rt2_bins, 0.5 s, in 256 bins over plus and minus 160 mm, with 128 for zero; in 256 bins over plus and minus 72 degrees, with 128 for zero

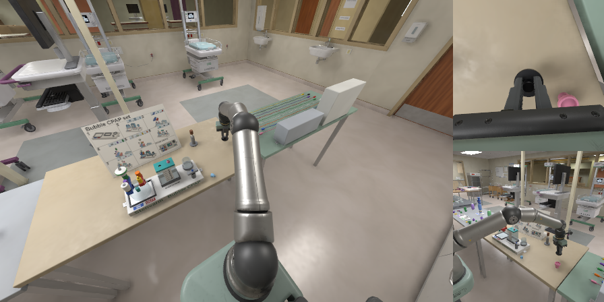R 690 -304 70, 12 -5 -99, -40 -92 0, 16. Base. Camera 3 107 706, 61 -38 -69, -52 -85 0

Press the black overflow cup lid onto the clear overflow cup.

0 106 210 176 129 130 170 255 128 128 128
